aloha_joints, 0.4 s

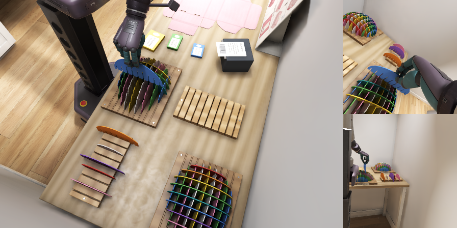R joints -8 24 -10 125 111 -41 -48, 434 -136 190, 3 -13 -99, 26 -96 13, 0, tips 15 41 124, 24 54 125, 6 52 126, -10 43 56, -22 42 50. Torso joints 741. Base. Camera 778 -460 754, -23 38 -90, 82 57 3
[-0.140, 0.410, -0.180, 2.180, 1.935, -0.724, -0.838, 0.00, 0.015, 0.041, 0.124, 0.024, 0.054, 0.125, 0.006, 0.052, 0.126, -0.010, 0.043, 0.056, -0.022, 0.042, 0.050, 0.741, 0.000, 0.000, 0.000]

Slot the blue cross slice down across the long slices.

[-0.135, 0.490, -0.198, 2.189, 1.829, -0.645, -0.753, 0.01, 0.016, 0.055, 0.119, 0.022, 0.048, 0.123, 0.006, 0.044, 0.122, -0.010, 0.042, 0.056, -0.021, 0.042, 0.051, 0.741, 0.000, 0.000, 0.000]
